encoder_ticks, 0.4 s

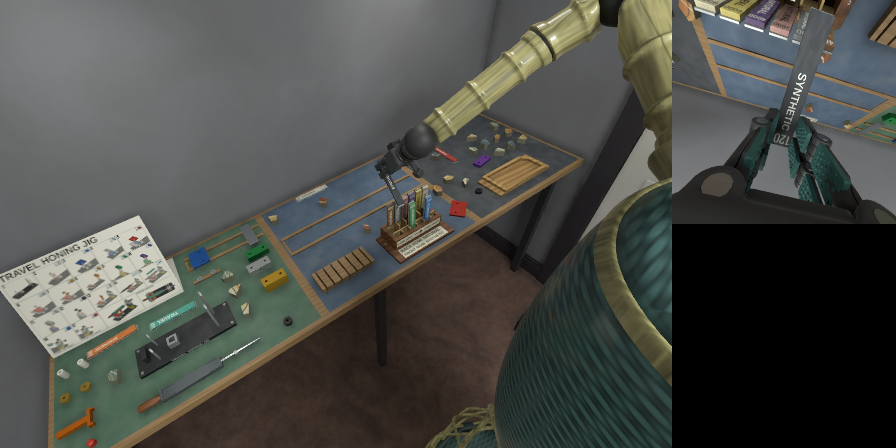R joints 122 43 36 117 46 49 -79, 798 -264 282, 66 -8 -75, 12 99 0, 24. Torso joints 825. Base. Camera 135 365 954, 60 -37 -71, -61 -78 -11
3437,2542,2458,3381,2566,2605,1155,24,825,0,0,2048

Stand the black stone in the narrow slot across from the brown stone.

3322,2589,2478,3525,2150,2856,1380,14,825,0,0,2048
